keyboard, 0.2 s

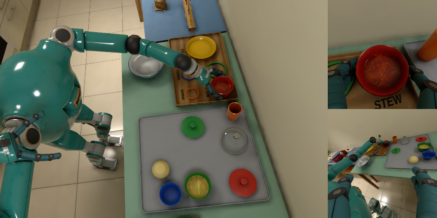R -440 637 252, 71 50 50, 39 30 -87, 126, tips 0 -75 146, 12 74 147, -12 74 147. L 180 916 583, 74 66 -13, -17 0 -99, 107, tips 0 63 145, 12 -62 147, -12 -62 147. Base. Camera 1761, -9 88 46, 100 10 0

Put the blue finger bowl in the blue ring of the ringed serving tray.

L> a8 r9 w2
